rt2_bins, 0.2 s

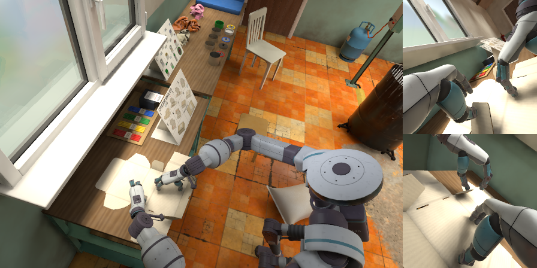R 817 -3 23, 1 -1 -100, 96 28 1, 92, tips 21 2 154, 29 115 154, 6 113 154. L 956 102 78, 33 -45 -83, -50 67 -56, 39, tips 21 -27 154, 30 -87 155, 5 -87 155. Base. Camera 629 639 1328, 8 -64 -77, -95 -27 13

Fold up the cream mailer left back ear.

0 128 128 128 128 128 128 46 128 128 128 128 128 128 128 129 128 129 127 127 128 128 128 174 128 128 128 128 128 128 128 128 128 128 128 128
